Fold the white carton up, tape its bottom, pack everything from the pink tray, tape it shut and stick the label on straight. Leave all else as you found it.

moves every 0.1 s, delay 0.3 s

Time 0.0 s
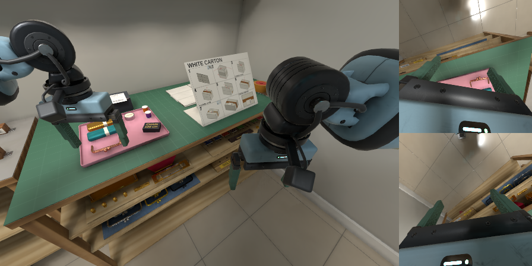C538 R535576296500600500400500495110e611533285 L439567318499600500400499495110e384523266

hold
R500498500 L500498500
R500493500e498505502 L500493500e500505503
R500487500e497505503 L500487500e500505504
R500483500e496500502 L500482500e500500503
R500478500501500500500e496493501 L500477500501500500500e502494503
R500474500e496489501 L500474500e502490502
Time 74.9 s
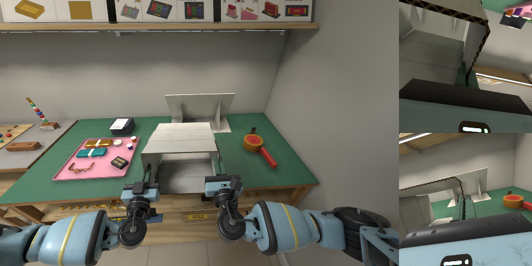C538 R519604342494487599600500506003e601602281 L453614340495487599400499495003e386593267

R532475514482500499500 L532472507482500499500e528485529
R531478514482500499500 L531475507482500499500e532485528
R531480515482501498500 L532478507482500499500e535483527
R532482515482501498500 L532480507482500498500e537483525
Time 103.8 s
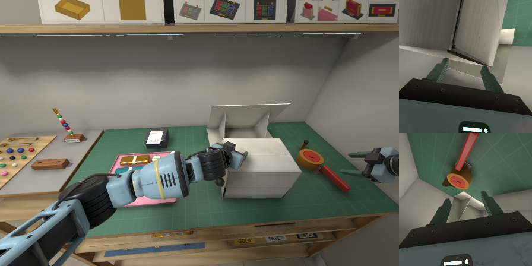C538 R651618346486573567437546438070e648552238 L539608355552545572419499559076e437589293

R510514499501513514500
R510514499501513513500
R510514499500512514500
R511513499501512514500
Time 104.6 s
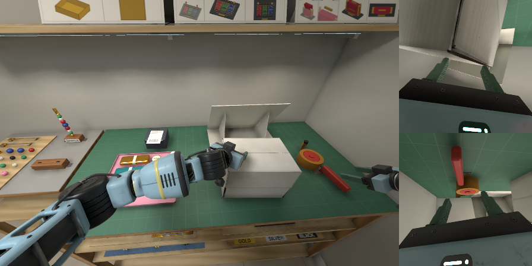C538 R660630345484564575405512470070e648558239 L539608355552545572419499559076e437589293

R502503500
R501502500500501500500
R500501501
R500500501500500500500
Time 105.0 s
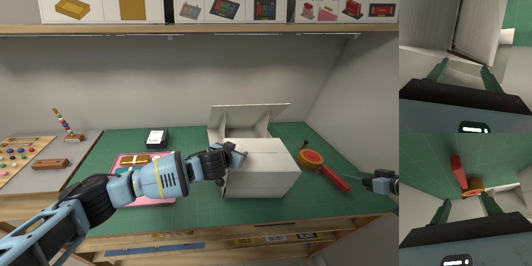C538 R663633344485562577402500481070e647560240 L539608355552545573419499559076e437589293

R500501502
R499505506
R498510513
R496518524
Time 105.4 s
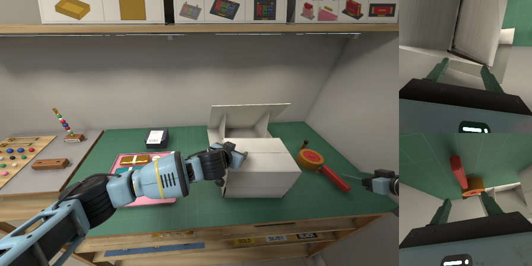C538 R663633344485562577402500481070e647560240 L539608355552545573419499559076e437589293

R495525532500499500500e484541527
R495529535
R496530531
R496525523
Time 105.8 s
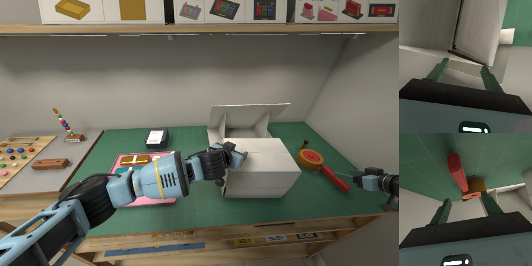C538 R661639352485561577402500481070e645567244 L539608355552545573419499559076e437589293

R498521514
R500515507
R499510504
R500505502
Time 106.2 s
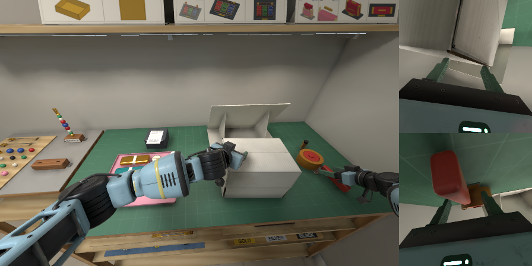C538 R659651363484562577402499480070e635584259 L539608356552545573419499559076e437589293

hold
hold
R500501501500500500460
R500501501500500500460
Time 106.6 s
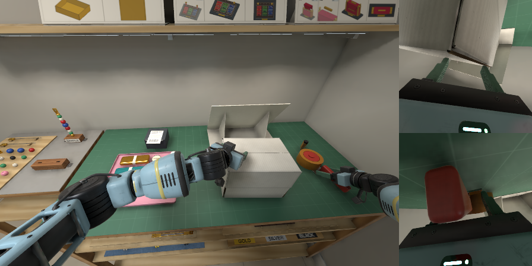C538 R659654364484562577402500480070e630587263 L539608356552545573419499559076e437589293

R500501501500500500460
R500501500500500500460
R500501500500500500460
hold
hold
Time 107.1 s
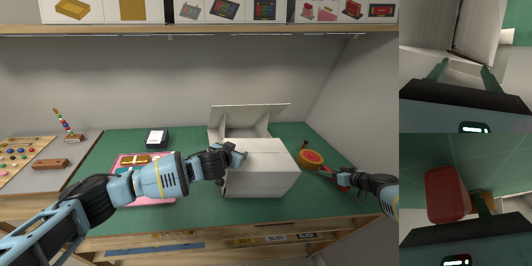C538 R659654365484561577402500480040e630587264 L539608356552545573419499559076e437589293

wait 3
R500493501
R500483501
R500466501501498498500
R498456499502495495500
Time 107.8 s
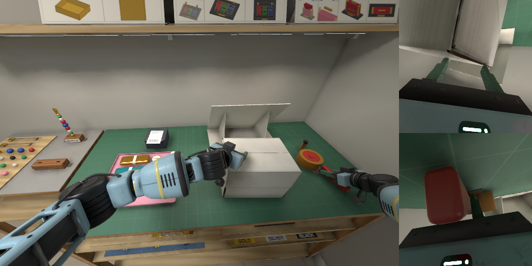C538 R659655364484561577402500480022e630588263 L539608356552545573419499559076e437589293

R495459498502492492500
R492468499502489489500
R491471500503488487500
R492472499503488487500
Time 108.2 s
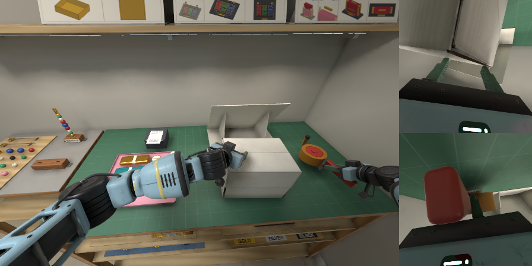C538 R659645364485563576402503478022e638579257 L539608355552545573419499559076e437589293

R492472498503488487500
R492472498503488487500
R492473499503488487500
R492472500503488487500
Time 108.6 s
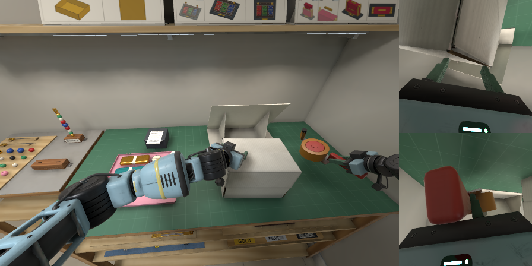C538 R655629363484564575411524461022e642570252 L539608356552545573419499559076e437589293

R492473499503488487500
R493473499503488487500
R492475499502488488500
R492475499503487488500
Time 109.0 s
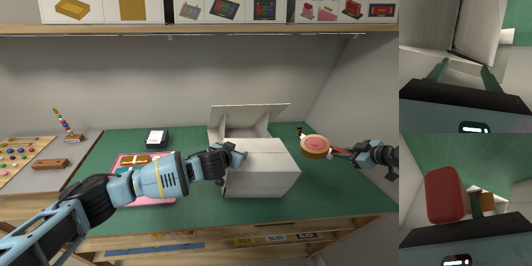C538 R652617362484566574427543446022e645563248 L539608356552545573419499559076e437589293

R492476499503487488500
R492477499502487488500
R492478499503487488500
R492479499503487488500
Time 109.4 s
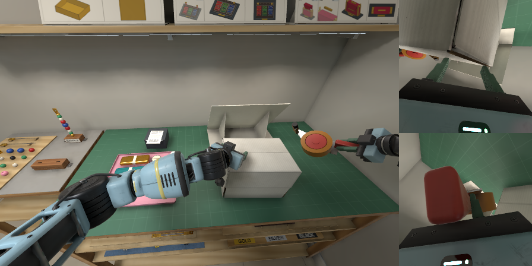C538 R649606361484567572450558435022e646559246 L539608356552545573419499559076e437589293

R492479499502487488500
R492478499502487488500
R492478499503487488500
R493479499503487488500
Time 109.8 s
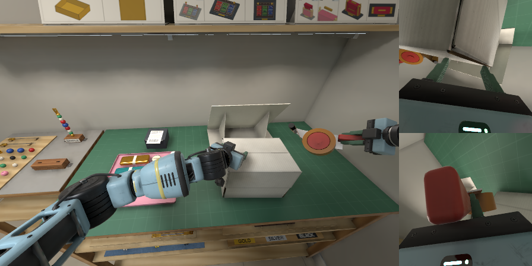C538 R645596360483569571477567429022e646556245 L539608356552545573419499559076e437589293

R493479499502488489500
R492479499502487489500
R492479499503487488500
R492481499503487488500e500496502
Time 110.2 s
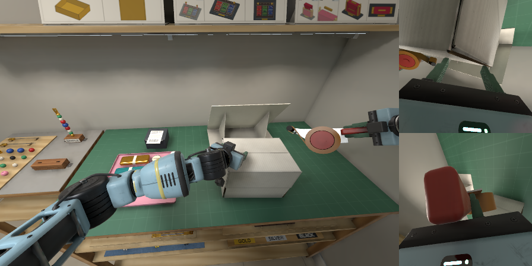C538 R642588360483570569502571429022e647555245 L539608356552545573419499559076e437589293

R492484499502487488500e500495502
R492487499502487488500
R492491499502486489500
R492494499502486489500
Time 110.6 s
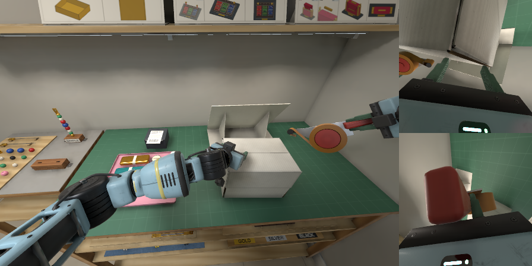C538 R639579359484572568530569434022e646554246 L539608356552545573419499559076e437589293

R492497499502486489500
R492499498502486489500
R492499498502486490500
R492498498502486490500
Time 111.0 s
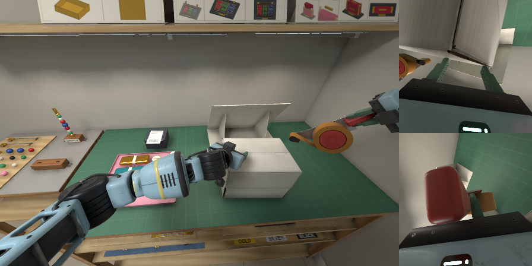C538 R635573357484573566558561447022e646553247 L539608355552545573419499559076e437589293

R491498499502486489500
R491499499502486488500
R492499499502486489500
R492499498502486489500
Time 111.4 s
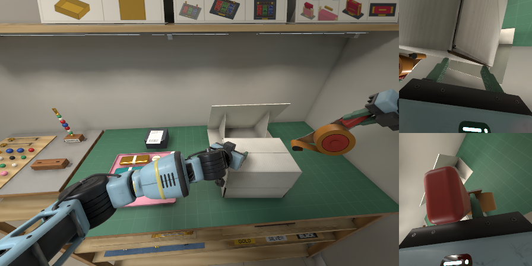C538 R631573356482574564578550463022e646553247 L539608355552545573419499559076e437589293

R492499498502486489500
R493499499502487490500
R495499499501491492500
R497499500501495495500
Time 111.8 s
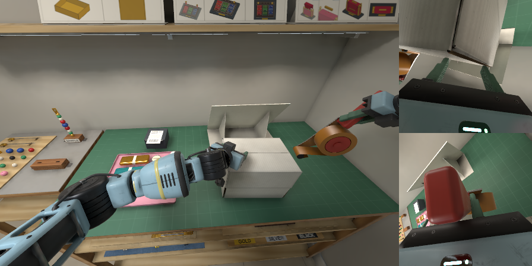C538 R628573356483576563591537480022e646553248 L539608355552545573419499559076e437589293

R499499500500497498500
hold
R500499501500500500500
R500499501
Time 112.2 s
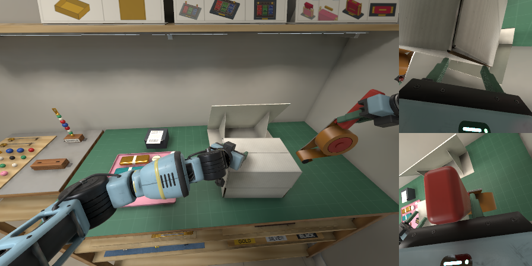C538 R625572355483577562597524497022e646553248 L539608355552545573419499559076e437589293

R500500500
R497503501
R493508502
R487515503
R483519504
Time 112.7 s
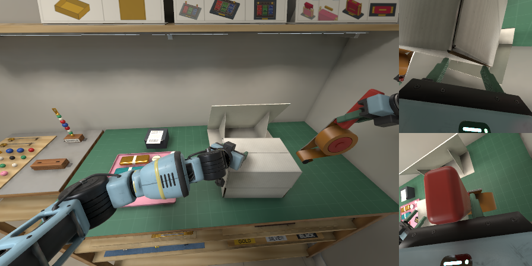C538 R625572355483577562597523499022e646553248 L539608355552545573419499559076e437589293

R482515504
R483509502
R486504501
R488501500
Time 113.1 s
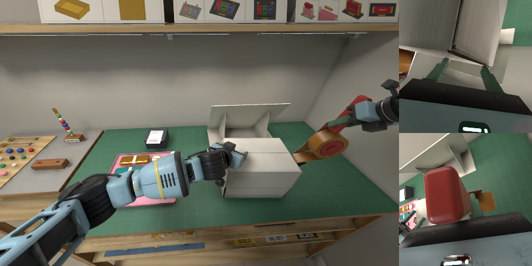C538 R620578356483577562597523498022e645555249 L539608355552545573419499559076e437589293

R490499501
R491499501
hold
hold
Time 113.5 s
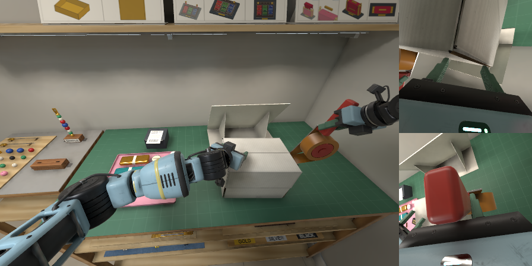C538 R614581356485577562598521498022e645556251 L539608355552545573419499559076e437589293

R495500501
hold
R495499501
R494498501
R494495501
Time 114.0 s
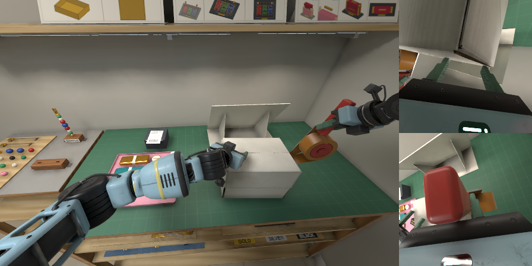C538 R613581356486577562598519498022e644556251 L539608355552545572419499559076e437589293

R494490501
R495485501
R495482501
R496480501
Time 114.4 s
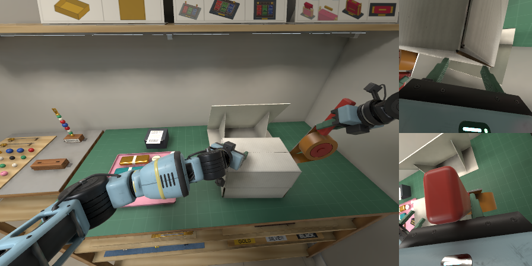C538 R613580356486578562598519498022e644556252 L539608355552545572419500559076e437589293

R496481501
R497482501
R497483501
R496485501
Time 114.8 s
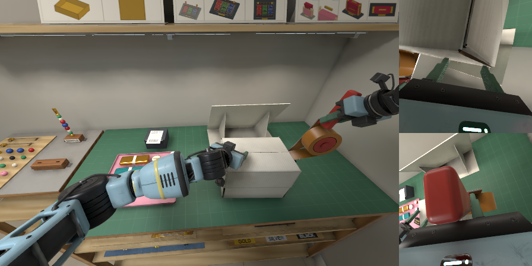C538 R612574356486578562598519498022e644556254 L539608355553545572419500559076e437589293

R491487501500500502500
R487490501500500501500
R482494501501499501500
R482499501500499500500e498498505
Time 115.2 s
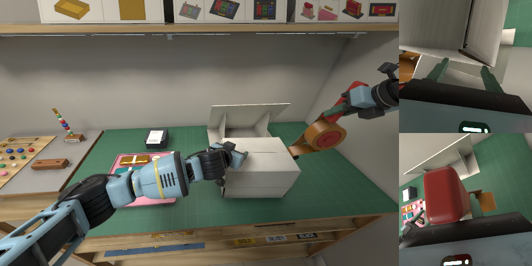C538 R612567356486578562598519498022e643555256 L539608355553545572419500559076e437589293

R485502501500500498500
R488502501500500497500
R491503501500500497500
R494504502
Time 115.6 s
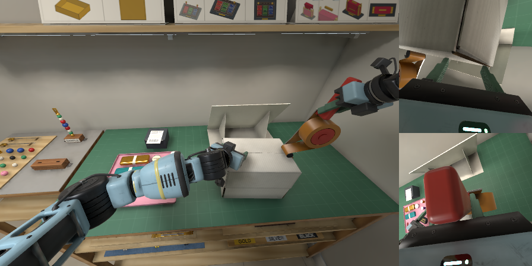C538 R605564357486577562598519498022e642554259 L539608355552545573419499559076e437589293

R497504502499500498500
hold
hold
hold
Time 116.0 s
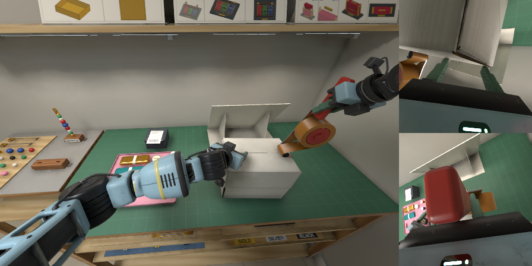C538 R602564357487577563598518498022e641555261 L539608355552545573419499559076e437589293

L500505500
R501503501 L501502500497500500493
R501502501 L502497497499500499500
R501501501 L504492493501500498482
R501501500 L507492486503500497500
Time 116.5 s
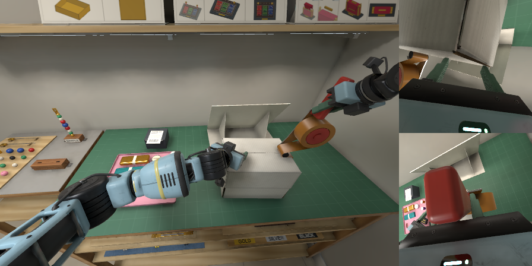C538 R601564357487577562598518498022e641555261 L539608355552546572419499559073e437588293

L509496480505500496478
L509499478506500495500e501515491
R500501500 L508500479506500495484e502515490
R496501500499500497500 L507502481506500496500e502516489
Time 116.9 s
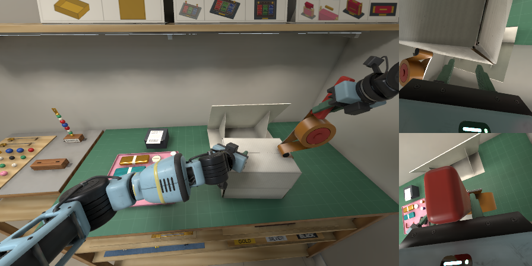C538 R601564357488578562599517498022e641555261 L541605350553542574419500559044e437590292

R490500500500500496500 L506505484505500496500e503515490
R479500500500500495500 L503510491
R471499501499500493500 L501512497
R466499502499499492500 L500510500
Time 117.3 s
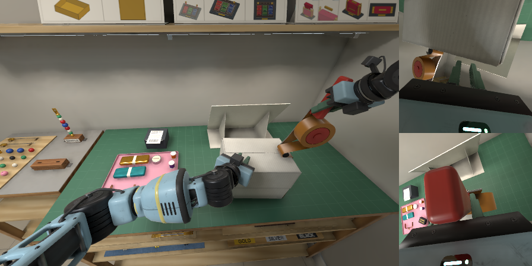C538 R600564357489578562599515498022e640555262 L544606342556531577419500559021e438597288

R464500502500499492500 L499509501
R462500501500500491500 L499509501
R460501501499500490500
R459502502499500490500
